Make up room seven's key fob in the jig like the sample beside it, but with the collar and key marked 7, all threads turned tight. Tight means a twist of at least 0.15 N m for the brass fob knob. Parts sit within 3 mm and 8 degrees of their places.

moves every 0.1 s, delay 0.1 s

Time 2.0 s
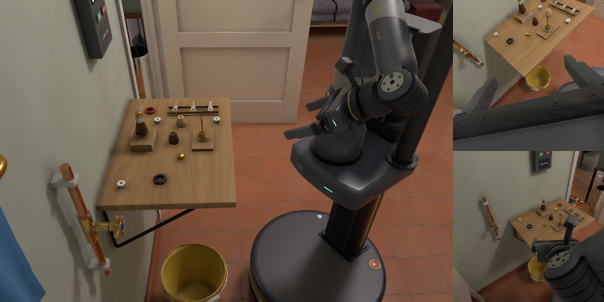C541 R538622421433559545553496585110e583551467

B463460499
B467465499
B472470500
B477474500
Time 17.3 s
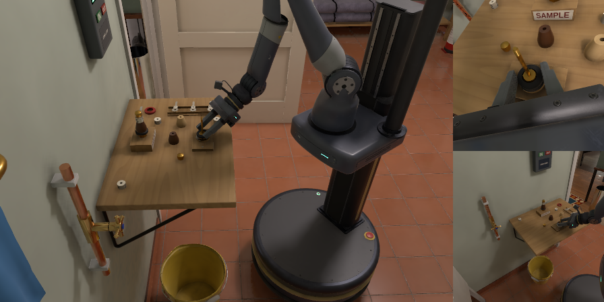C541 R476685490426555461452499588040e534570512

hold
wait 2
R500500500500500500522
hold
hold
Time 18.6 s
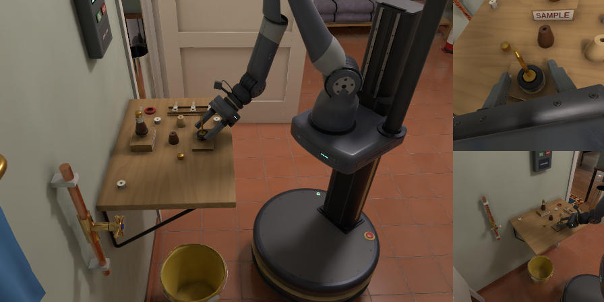C541 R475685490427555461452499588062e534570511

R499474499502495497500
R496466498504491495500
R487470498505489494500
R477477499506488493500
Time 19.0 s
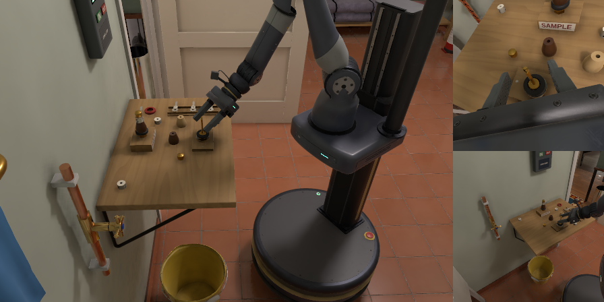C541 R474675489432559457446499584062e546562511

R468490499506486492500
R463503499507484491500
R465513499507486492500
R471517499505489494500
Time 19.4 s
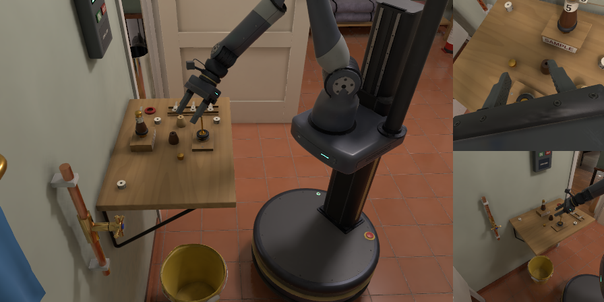C541 R461670488449570451430499571062e544563511

R481518499503493496500
R490518500502496497500
R497514500501498499500
R499509500
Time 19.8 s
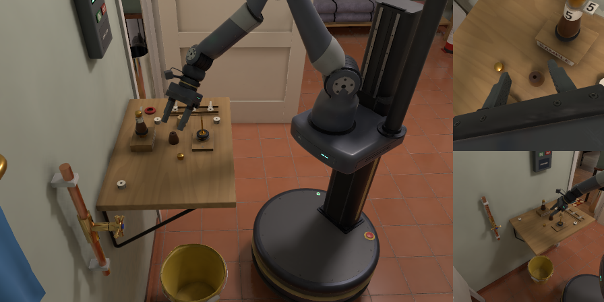C541 R452678488460577449422501562062e533571512

R500504500
hold
hold
hold
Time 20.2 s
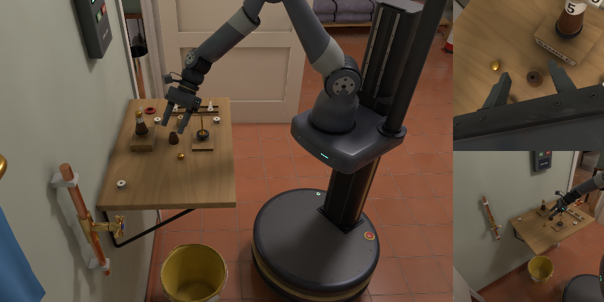C541 R451680488461577449421500562062e531572512

hold
hold
R501499501
hold
R501499500
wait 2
R500504501
R500509501
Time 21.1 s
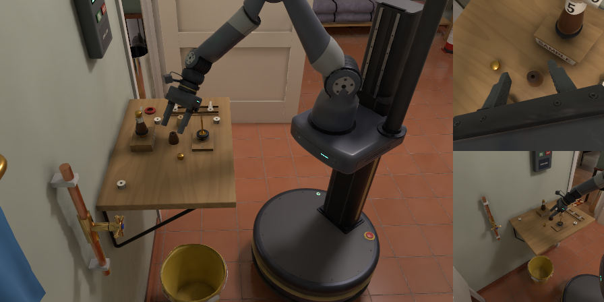C541 R451680488461577449421500562062e531572512

R500515501
R500520500
R500520500
R500516500
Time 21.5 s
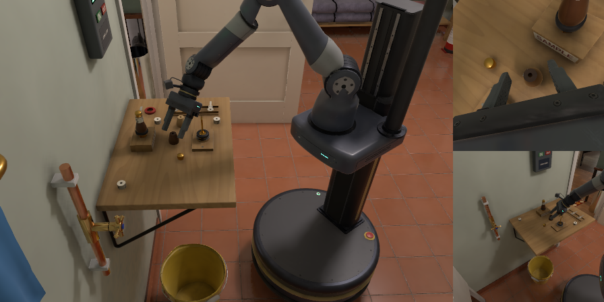C541 R451687488461577449421500562062e527575513

R501510500
R501506500
hold
hold
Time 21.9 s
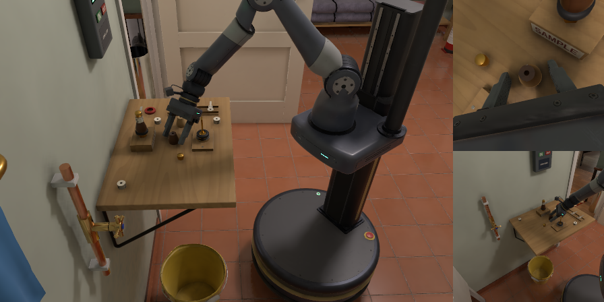C541 R451692488461577449421500562062e524578513

R501499501500500500460
R501499500500500500460
R501499500500500500460
R500500500500500500460
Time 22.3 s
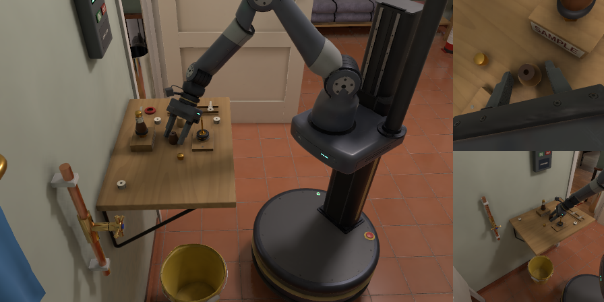C541 R451692488461577449421500562050e524578513

R500500500500500500460
hold
hold
hold
R503494503
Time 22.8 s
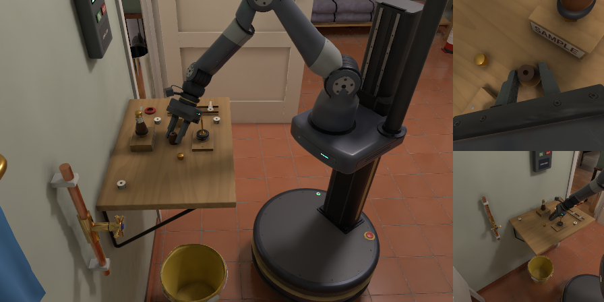C541 R451692488461577449421500562035e524578513

R506487507
R512475514500503500500
R518465518500507500500
R526458518500511500500
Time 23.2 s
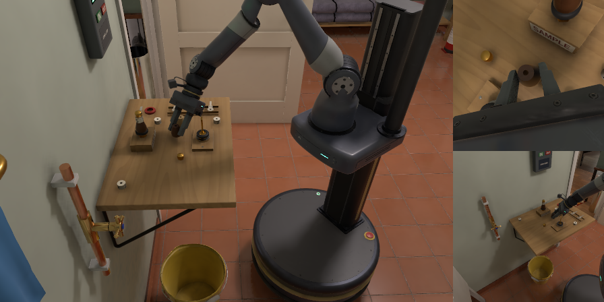C541 R455684493459577451423500564035e529574514

R532457514500514500500
R535463507501514500500
R536471499501513500500
R531480492500510500500
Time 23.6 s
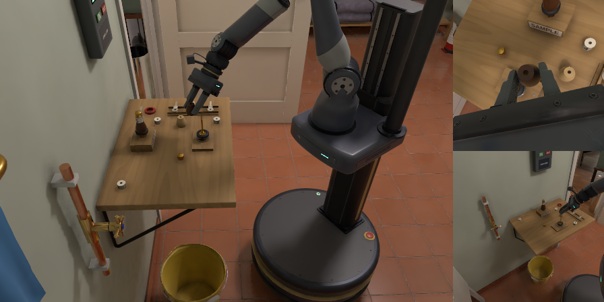C541 R468667497450577460438500578035e550560513

R525486487500509500500
R510495483500507500500
R496501481500505500500
R487505484500504499500
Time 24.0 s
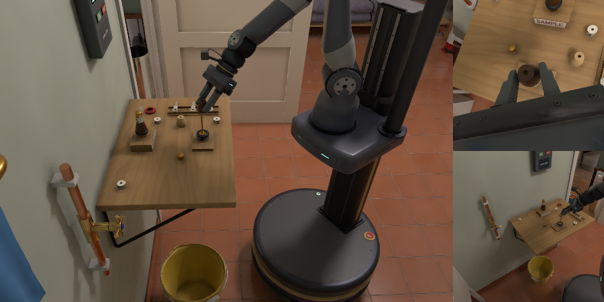C541 R476663491445577467448499586035e565554508

R484506489500504500500
R487505493
R492503496
hold
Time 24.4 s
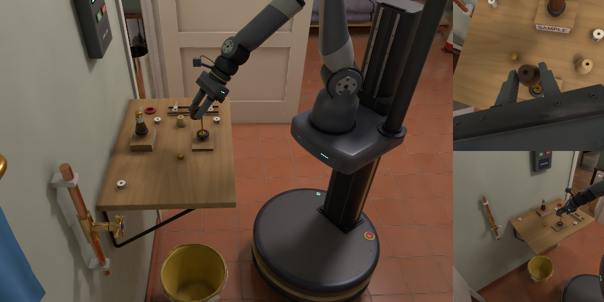C541 R470665487444577470452499588035e560556506

hold
hold
R504500502
R507500504
R510500506
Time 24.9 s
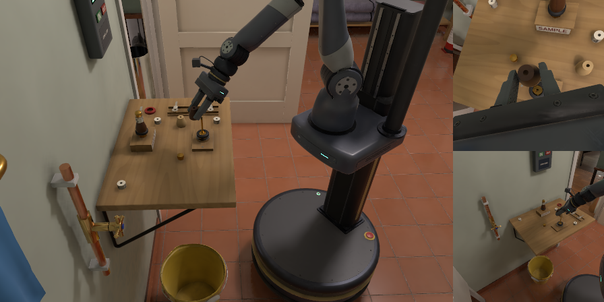C541 R470666487443577470452499588035e559556506

R511500506
R509501505
R505502503
hold
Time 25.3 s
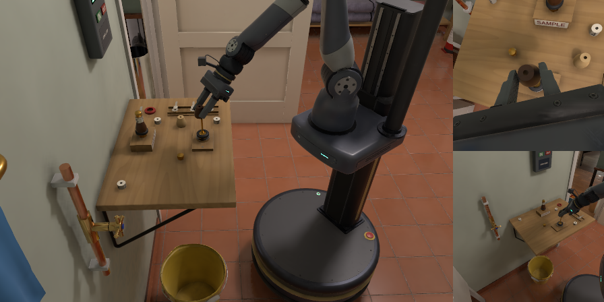C541 R474666489443577470452499588035e562555506

hold
hold
R500501500
R500502500
R501503500
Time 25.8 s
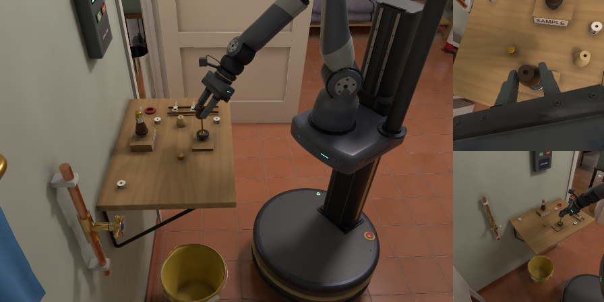C541 R475666489443577470452499588035e561555507

R501504500
R500504500
R500504501
R500503501
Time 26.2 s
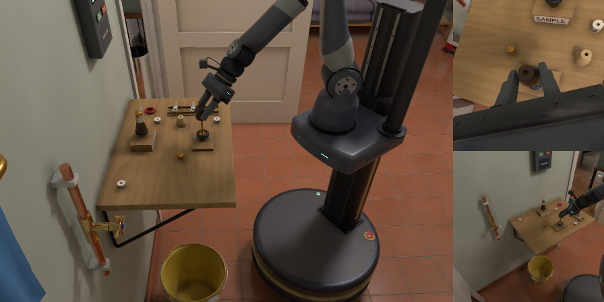C541 R475668489443577470452499588035e560556507

hold
hold
hold
R500506500
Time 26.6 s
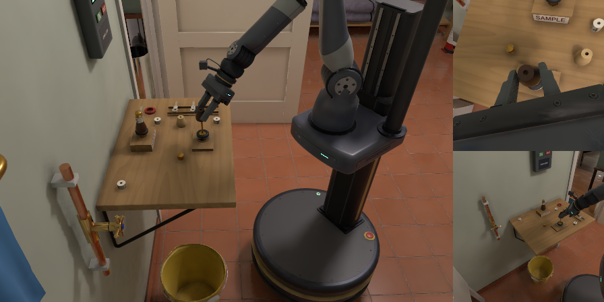C541 R475669490443577470452499588035e559556507

R500513500
R500520500
R500524500
R501522500
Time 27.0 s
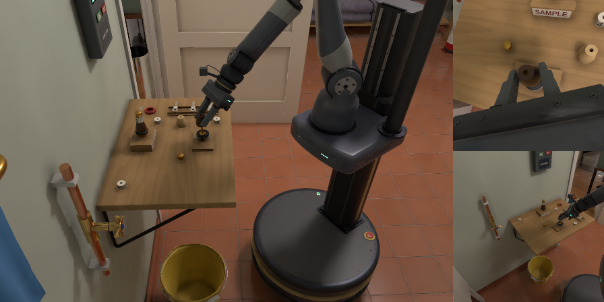C541 R475676489444577470452499588035e554558507

R501518500
R500512500
R500507500
hold
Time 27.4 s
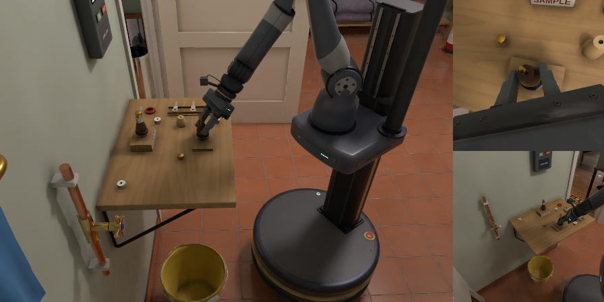C541 R475683489444577470452499588035e546562507

hold
R500500500
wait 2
R500500500500500500520
hold
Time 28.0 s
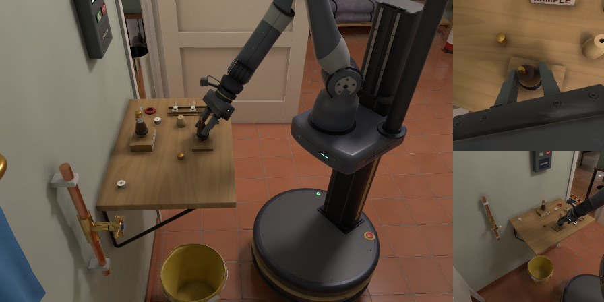C541 R475683489444577470452499588035e546562507

hold
hold
hold
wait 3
R501494500
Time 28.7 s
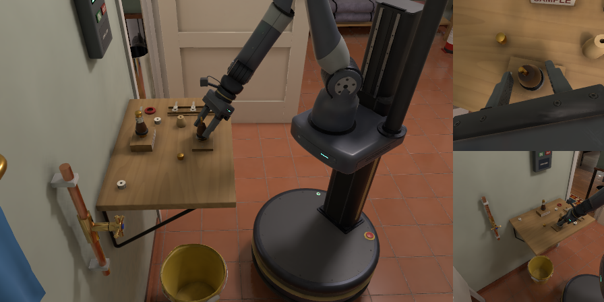C541 R475683489444577470452499588055e545562507

R501487501499501500500
R501477502499502502500
R502469505499502503495
R505469512498503504500
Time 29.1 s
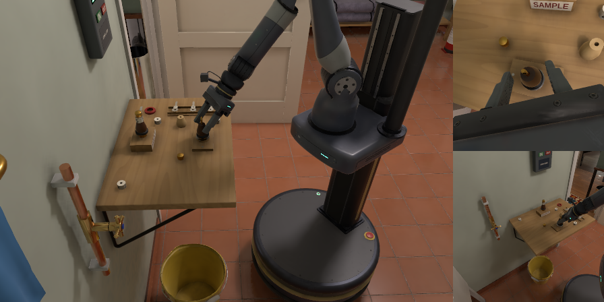C541 R475678490442576470453500588055e551559507

R509477520497504505500
R513491529497505507500
R515503536496506508500
R515512537496506507500
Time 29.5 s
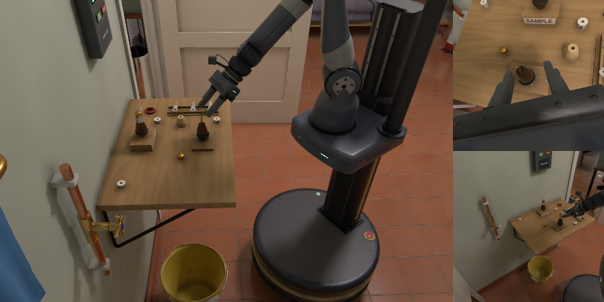C541 R479668498435570471458499591050e562555510

R514516533497505507500
R512518527498504506500
R509519520499503504500
R505518512499502502500
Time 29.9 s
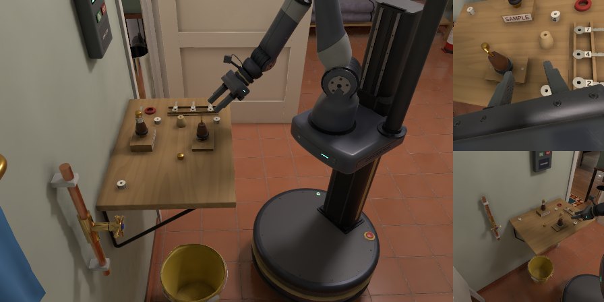C541 R485675513426561473466500594050e555559519

R503516506
R501511502500501501500
R501507501
R500503500500500500500
